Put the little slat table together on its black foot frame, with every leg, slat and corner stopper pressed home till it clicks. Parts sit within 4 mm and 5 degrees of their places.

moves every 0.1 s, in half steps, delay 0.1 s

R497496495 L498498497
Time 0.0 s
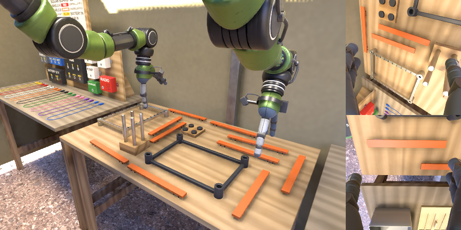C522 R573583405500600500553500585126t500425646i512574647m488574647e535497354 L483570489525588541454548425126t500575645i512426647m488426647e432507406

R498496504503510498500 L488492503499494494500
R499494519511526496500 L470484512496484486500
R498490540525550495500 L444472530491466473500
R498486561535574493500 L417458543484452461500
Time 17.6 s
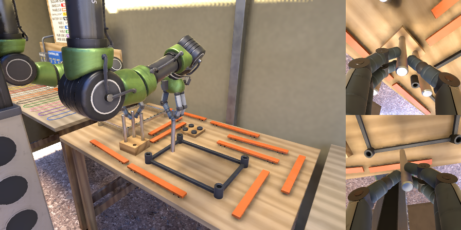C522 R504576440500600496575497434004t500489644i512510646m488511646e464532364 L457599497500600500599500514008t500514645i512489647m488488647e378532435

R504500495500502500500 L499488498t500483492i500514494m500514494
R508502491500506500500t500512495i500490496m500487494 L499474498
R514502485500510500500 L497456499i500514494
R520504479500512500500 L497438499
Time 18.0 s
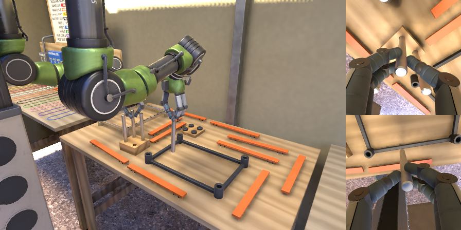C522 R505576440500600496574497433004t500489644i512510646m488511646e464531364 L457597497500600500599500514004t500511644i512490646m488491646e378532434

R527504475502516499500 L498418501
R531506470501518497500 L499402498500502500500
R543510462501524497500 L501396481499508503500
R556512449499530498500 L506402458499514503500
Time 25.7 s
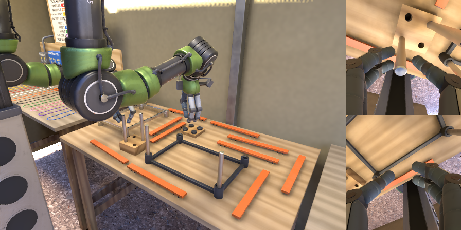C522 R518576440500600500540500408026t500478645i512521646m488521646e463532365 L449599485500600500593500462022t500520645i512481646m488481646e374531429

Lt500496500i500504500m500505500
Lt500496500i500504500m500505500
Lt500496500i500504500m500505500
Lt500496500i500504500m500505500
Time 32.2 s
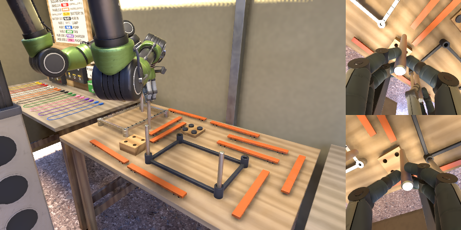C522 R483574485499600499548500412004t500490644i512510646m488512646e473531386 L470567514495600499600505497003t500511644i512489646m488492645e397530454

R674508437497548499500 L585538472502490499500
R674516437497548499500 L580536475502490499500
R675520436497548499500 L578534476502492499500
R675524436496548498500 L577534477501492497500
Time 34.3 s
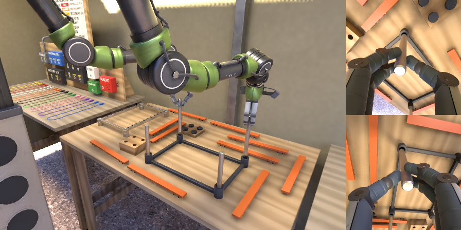C522 R577587452498600496462496408003t500490644i512509645m488511646e498526390 L512586501496600500599504513003t500511644i512489646m488492645e420522459

hold
R496496500
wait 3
R500506500498500501500 L497512499
R500516500497500502500 L496526498
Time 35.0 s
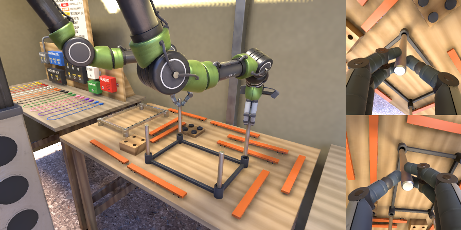C522 R576587452498600496462496408003t500490644i512509645m488511646e498526390 L512586501496600500599504513003t500511644i512489646m488492645e420522459

R500528500 L496538498
R499536498 L496542498
R497542499 L497544499
R497544499 L497546499
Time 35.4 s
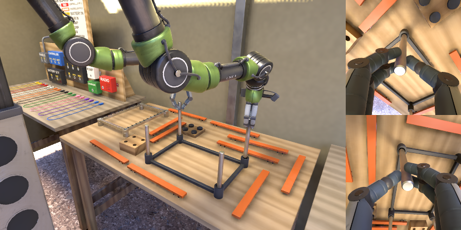C522 R577591452497600495462494408003t500490644i512509645m488511646e500525391 L512592501496600500599504513003t500511644i512489646m488492645e421521459

R497544499 L497546499
R497544499 L497544499
R497542499 L497540499
R497538499 L497536499500500500500
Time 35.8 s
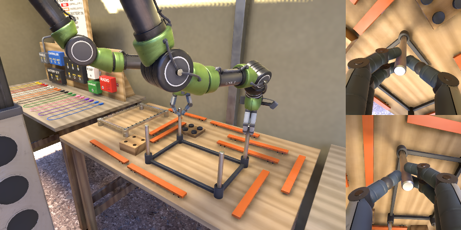C522 R577598452497600495462494408003t500490644i512509645m488511646e501524392 L512599501496600500599504513003t500511644i512489646m488492645e423520460

R496530498 L494534497
R494530497t500516492i500488495m500486495 L494532497
Rt500517492i500487495 L495530499t500484492i500513495m500511495
Rt500518491i500486494m500484494 Lt500482491i500514495m500511495
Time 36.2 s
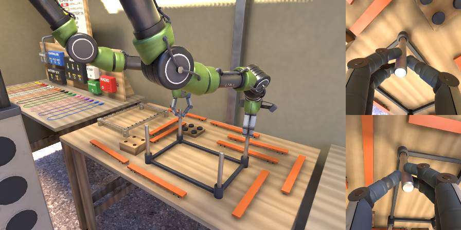C522 R577600452498600495462495408002t500491643i512509645m488511645e502524392 L512601501497600500599503514002t500511644i512489645m488493644e424519461

Rt500518491 Li500515494m500511495
Lt500481491i500517494m500512495
Rt500518491i500485494m500483493 Lt500481490i500518493m500513495
Lm500513494
Rt500514493i500488495m500487495 L495520499t500485493i500514495m500510496
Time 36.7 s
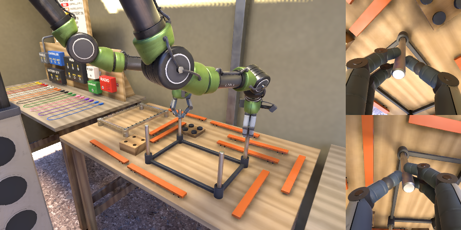C522 R577600452498600495461495408002t500492643i512509645m488512645e502524393 L512601501497600500599503513000t500509642i512488645m488495643e425519461

R496514498t500505498i500496499m500495499 L495512499t500495498i500505499m500503499
R496500498t500499500i500501500m500501500 L495500499t500501500i500499500m500499500
R496488498t500498500i500502500m500502500 L495488499t500502500i500498500m500497500
R496474498t500497500i500503500m500503500 L495472499t500503500i500497500m500496500
R498448497t500496500i500504500m500503500 L497448499t500503500i500497500m500495501
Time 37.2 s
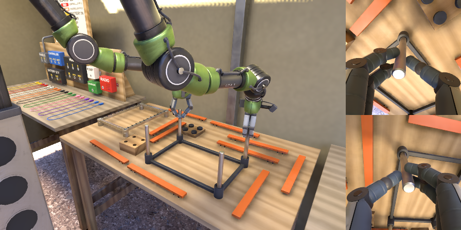C522 R577600452497600495462494408007t500489643i512511645m488515646e501525392 L512601501496600500599504513005t500512643i512485646m488493643e423520460

R495424496t500491501i500510501m500505500 L495424499500504500500t500508501i500494500m500488502
R476416502500494500500t500492502m500506500 L484412505499518498500t500508502i500493500m500486502
R449426511500488500500t500494502i500506501 L469416513499540498500i500496501m500489502
R413454525501478502500t500496502m500502501 L443442528497568499500t500504502i500499501m500496502
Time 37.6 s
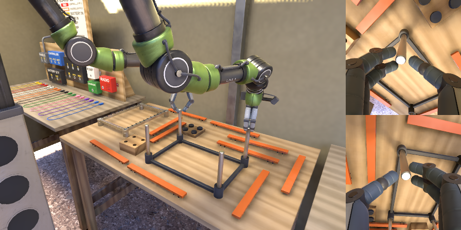C522 R576589452497600495463494407022t500481644i512519646m488521646e498526390 L511590502496600500600504509022t500519644i512479646m488481645e420522459

R384480535503470501500t500498501i500501501m500500501 L418474542497594499500m500500501
R364504541503462501500 L402508547496612500500
R356516543503460501500t500499500 L393532547495622499500
R354524543503460501500 L391548544495624499500
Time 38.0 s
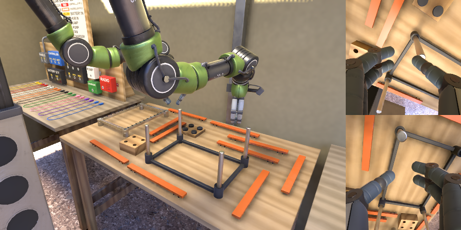C522 R559586457498600496478495403026t500478645i512521647m488522647e488529387 L499586508496600501592504461026t500522646i512478647m488479647e415523464

R353528541503460501500 L392558541494624497500
R354532540504460502500 L391562539495624499500
R355534542504458502500 L391566539495624499500
R355536542504458502500 L387566537496624500500
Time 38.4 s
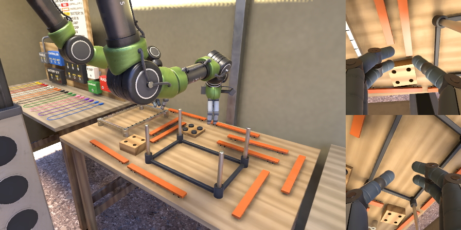C522 R536590464499600496500496400027t500478645i512521647m488521647e479531383 L483595515498600501548502412026t500522646i512479647m488479647e415520471

R355536542503458501500 L386566535496624500500
R354538543503460501500 L384562532497626502500
R354538540503460501500 L381560529498626501500
R354538540503460501500 L377552527499626503500
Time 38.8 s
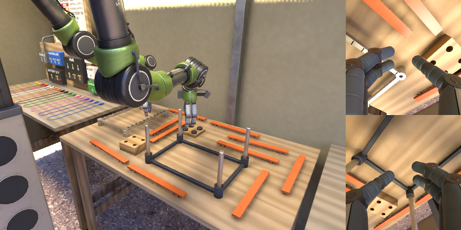C522 R514596471500600497522497403027t500478645i512521647m488521647e475531381 L465606521499600500483500401026t500522646i512479647m488479647e416517477

R355538542504460502500 L374546522499626503500
R354538540502460503500 L370538519499626503500
R355538542502458503500 L368528516499626503500
R354538543503458501500 L363520510499626503500
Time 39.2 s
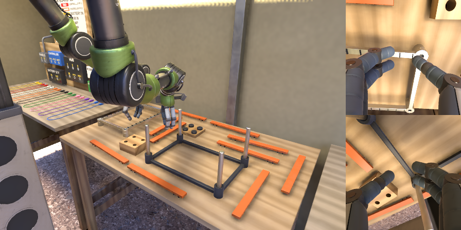C522 R491602478500600498543498410027t500478645i512521647m488521647e473531382 L446613525501600500425500433026t500522646i512479647m488479647e409521473

R354538543503458501500 L359512507502624503500
R353540541503460501500 L357506504502626503500
R355538542503460501500 L356502502504624502500
R361538539503462501500 L361498499504622502500
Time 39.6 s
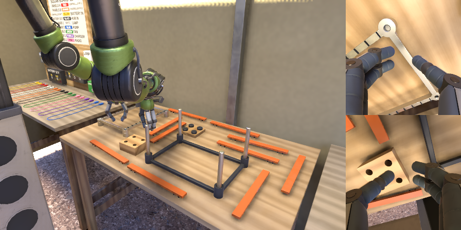C522 R469609485500600498562498422027t500478645i512521647m488521647e471530390 L425615526501600499400501494026t500522646i512479647m488479647e395529458

R371534537503464501500 L370496499504614502500
R393528531503470501500 L392494500504594502500
R419520524501476502500 L418494501504572502500
R451512515 L450494501505544501500
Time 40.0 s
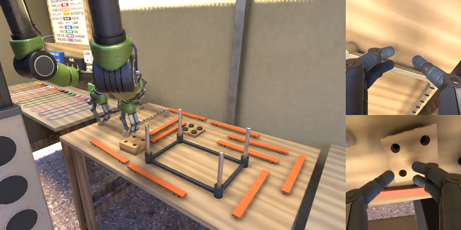C522 R449614491501600499576499435027t500478645i512521647m488521647e467528400 L406615526500600498413501550026t500522646i512479647m488479647e384532443

hold
hold
R499498498
hold
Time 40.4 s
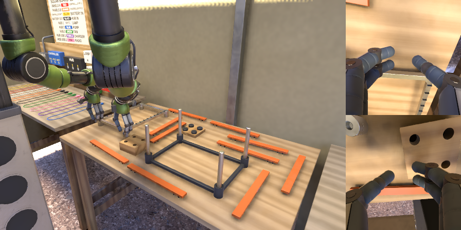C522 R445615492500600499579499438027t500478645i512521647m488521647e467527402 L401615526500600500421500561026t500522646i512479647m488479647e383532440

hold
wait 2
R502500496 L502500496
hold
hold
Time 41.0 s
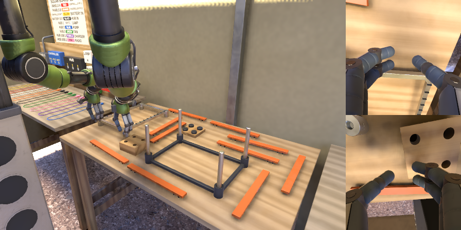C522 R445615492500600499579499438027t500478645i512521647m488521647e467527402 L401615526500600500421500561026t500522646i512479647m488479647e383532440

hold
R501498497
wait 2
B502501500
B510503500
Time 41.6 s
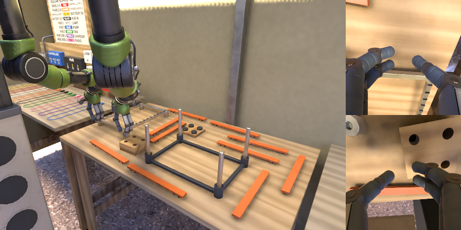C522 R445615492500600499579499438027t500478645i512521647m488521647e467527402 L401615526500600500421500561026t500522646i512479647m488479647e383532440

B520506500
B531510500
B541513501
B549516501
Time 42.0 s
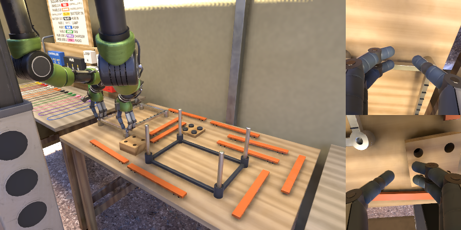C522 R449615503500600500579500438027t500478645i512521647m488521647e471527413 L405614537500600501421500561026t500522646i512479647m488479647e387532451

B554518501
B557519500
B558518500
B557518500
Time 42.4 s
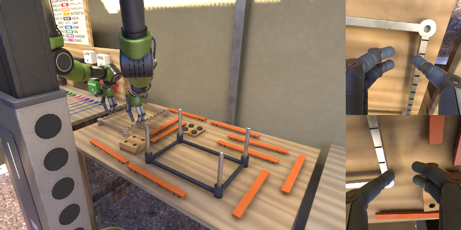C522 R457616527500600499579499438027t500478645i512521647m488521647e479527436 L413615561500600500421500561026t500522646i512479647m488479647e395532474

B553517501
B547516501
B540515502
B531511500
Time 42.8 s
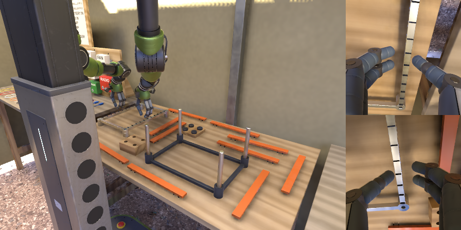C522 R464616546500600499579499439027t500478645i512521647m488521647e486527456 L420615580499600500420500561026t500522646i512479647m488479647e401532493

B523507497
hold
hold
hold
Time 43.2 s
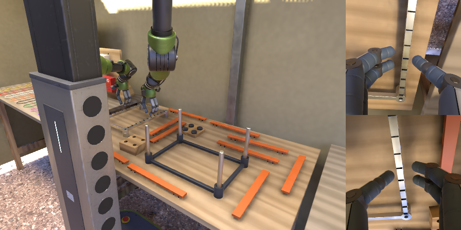C522 R468616551499600499578500438027t500478645i512521647m488521647e487528458 L424615585499600500421499561026t500522646i512479647m488479647e403532496

hold
hold
hold
hold
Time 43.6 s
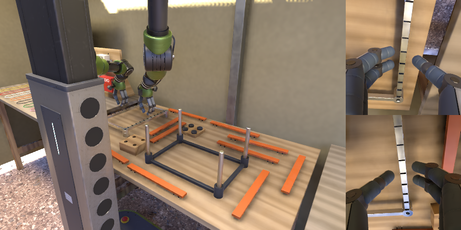C522 R466615550500600500579500439027t500478645i512521647m488521647e487527460 L422614584500600501421499561026t500522646i512479647m488479647e403532497

hold
hold
hold
hold
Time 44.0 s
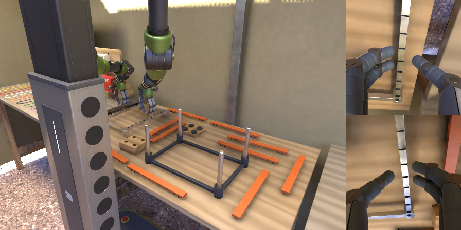C522 R466615552500600499579500438027t500478645i512521647m488521647e487527460 L422615585500600500421500561026t500522646i512479647m488479647e403532497

hold
hold
hold
R498510504 L498512504 B500500500
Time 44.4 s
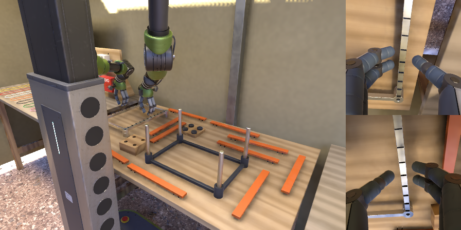C522 R465615550500600500579500439027t500478645i512521647m488521647e487527460 L422614584500600501421499561026t500522646i512479647m488479647e403532497

R500518507500500500500 L500522507
R500520507 L501526506
R498516504 L499522503499500498500
R497510502 L497514499
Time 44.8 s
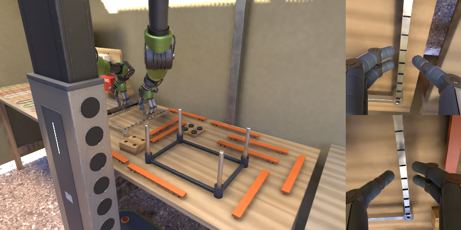C522 R466617552500600500579500438027t500478645i512521647m488521647e487526462 L423617585500600500421500561026t500522646i512479647m488479647e404532498

hold
L495504499
hold
hold
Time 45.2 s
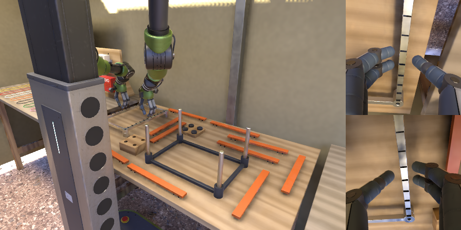C522 R466618552500600500579500438027t500478645i512521647m488521647e486526462 L422618585500600500421500561026t500522646i512479647m488479647e403532498

hold
hold
hold
L497502502
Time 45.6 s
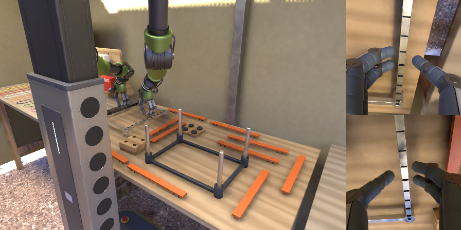C522 R466618552500600500579500438027t500478645i512521647m488521647e486526462 L422618585500600500421500561026t500522646i512479647m488479647e403532498

R496502500 L495504503
hold
hold
hold
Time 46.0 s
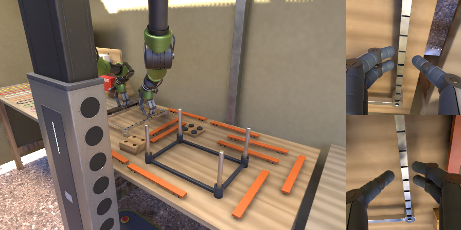C522 R465618552500600500579500438027t500478645i512521647m488521647e486526463 L422618586500600500421500561026t500522646i512479647m488479647e403532499

R499518498 L497510499
R501532497 L499516498
R501544497502498499500 L501524497
R499542498 L502530499500502500500
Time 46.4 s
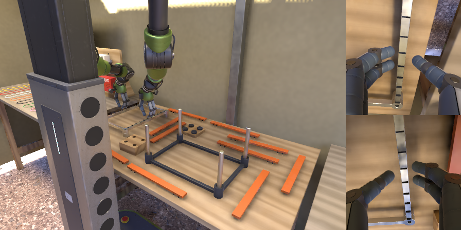C522 R466622551500600500579500439027t500478645i512521647m488521647e486525465 L422620585500600500421500561026t500522646i512479647m488479647e404532499

R499536498 L500536500
R499526498 L498538501
L497534499
R497508499 L496526500
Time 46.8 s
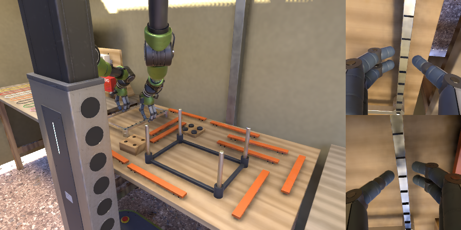C522 R466627552500600501579500439027t500478645i512521647m488521647e486524468 L423625585500600500421500562026t500522646i512479647m488479647e405532502

R496504498 L496516500
hold
L497504499
hold
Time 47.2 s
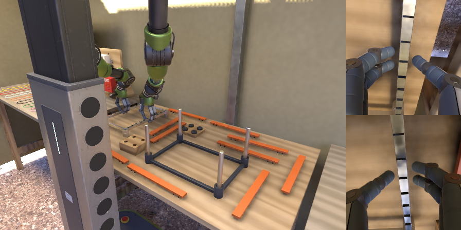C522 R466627552500600501579500439027t500478645i512521647m488521647e486524468 L423627585500600500421500562026t500522646i512479647m488479647e405532503

hold
hold
hold
R496498498
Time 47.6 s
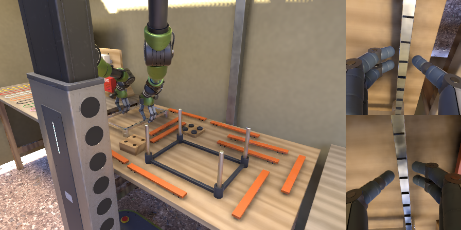C522 R466627552500600501579500439027t500478645i512521647m488521647e485524468 L423627585500600500421500562026t500522646i512479647m488479647e405532502

hold
hold
hold
R498500497497502499500t500504500i500496500m500495500 L496502500500498500500t500495500i500504500m500505500
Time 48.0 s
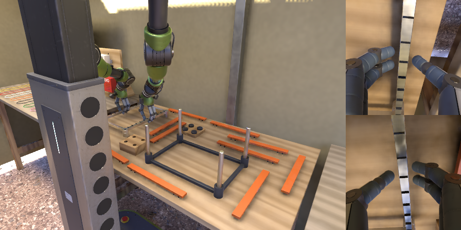C522 R466627551500600501579500439027t500478645i512521647m488521647e486524468 L423627585500600500421500562026t500522646i512479647m488479647e405532502

Rt500505500i500495500 Li500505500
Rt500505500i500495500m500494500 Lt500494500i500505500m500505500
Rt500505500i500495500m500494500 Lt500494500i500505500m500506500
Rt500505500i500495500m500494500 Lt500494500i500505500m500505500
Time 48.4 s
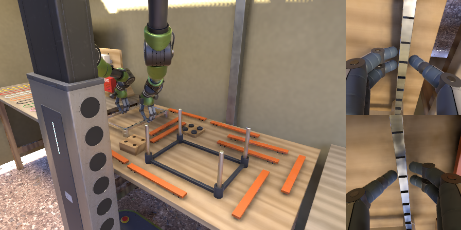C522 R466627551500600500579500438015t500483645i512516647m488515647e486524468 L423627585500600500421500561014t500516646i512484647m488485647e405532503

Rt500505500i500495500m500494500 Lt500494500i500505500m500506500
Rt500499500i500495500m500499500 Lt500500499i500505500m500501500
Rt500506498i500496499m500495498 Lt500489495i500508497m500509496
Rt500516492i500489494m500487494 Lt500479489i500515493m500517492
